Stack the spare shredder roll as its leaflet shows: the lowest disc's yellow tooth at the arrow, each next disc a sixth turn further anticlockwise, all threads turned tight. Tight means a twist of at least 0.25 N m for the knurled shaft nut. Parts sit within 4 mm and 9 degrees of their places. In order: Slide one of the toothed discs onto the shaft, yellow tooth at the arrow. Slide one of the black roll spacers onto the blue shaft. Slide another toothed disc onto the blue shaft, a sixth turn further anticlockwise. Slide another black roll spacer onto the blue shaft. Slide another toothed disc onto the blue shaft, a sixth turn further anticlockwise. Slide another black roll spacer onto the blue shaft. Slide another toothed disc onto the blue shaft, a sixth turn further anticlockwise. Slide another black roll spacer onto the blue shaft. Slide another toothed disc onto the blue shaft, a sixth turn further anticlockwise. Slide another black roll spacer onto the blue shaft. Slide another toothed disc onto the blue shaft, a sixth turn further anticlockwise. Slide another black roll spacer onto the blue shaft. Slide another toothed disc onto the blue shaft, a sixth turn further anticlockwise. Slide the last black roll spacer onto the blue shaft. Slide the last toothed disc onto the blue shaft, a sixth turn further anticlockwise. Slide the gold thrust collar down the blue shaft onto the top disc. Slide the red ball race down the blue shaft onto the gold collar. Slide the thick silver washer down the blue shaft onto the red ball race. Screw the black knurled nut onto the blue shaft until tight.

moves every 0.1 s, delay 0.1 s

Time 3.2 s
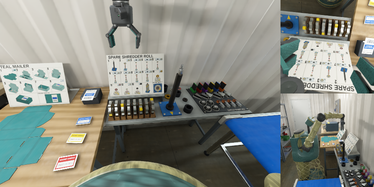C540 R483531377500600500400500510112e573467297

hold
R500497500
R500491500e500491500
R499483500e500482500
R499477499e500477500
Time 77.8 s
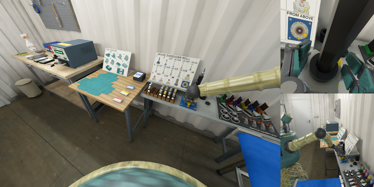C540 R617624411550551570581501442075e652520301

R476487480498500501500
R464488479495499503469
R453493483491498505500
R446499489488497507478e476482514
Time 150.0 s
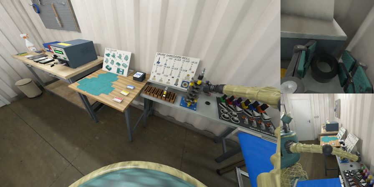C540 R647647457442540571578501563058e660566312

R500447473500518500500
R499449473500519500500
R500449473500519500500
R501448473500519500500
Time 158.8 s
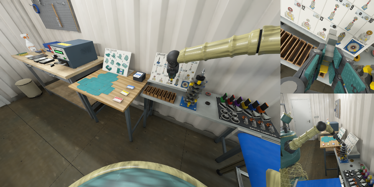C540 R569595429526579555596485475018e630507314

R521464495509480482500
R521465495508481483500
R522466495508481482500
R523467494509481481500
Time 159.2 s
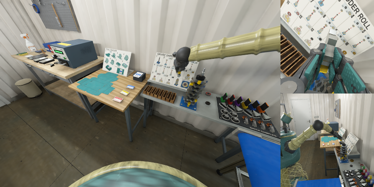C540 R578580427525564572593462501018e638502301

R524468491510482481500
R526470486510484480500
R528475481510486478500
R528478477511489477500
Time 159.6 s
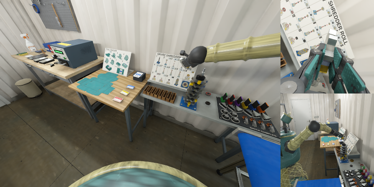C540 R589568424519547586575437518018e649502286

R529483471511491476500
R530488467511493476500
R531491464512494476500
R531495464513495476500
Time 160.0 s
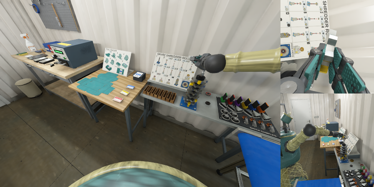C540 R602561413518527595546413516018e661507268

R527504469512495476500
R520513477511495477500
R511519487509496482500
R505519494507497487500
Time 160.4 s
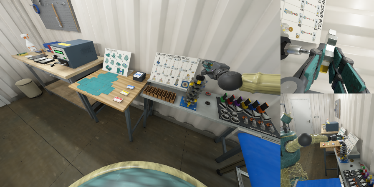C540 R613563400515504599512401502018e675523253

R501510498504499493500
R499501499
hold
hold
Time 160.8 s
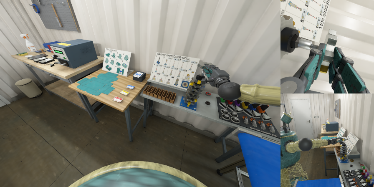C540 R615569398512498599501400498018e677529252

R500508500503499500500
R500519500
R500527500503499499500
R499528500503499499500
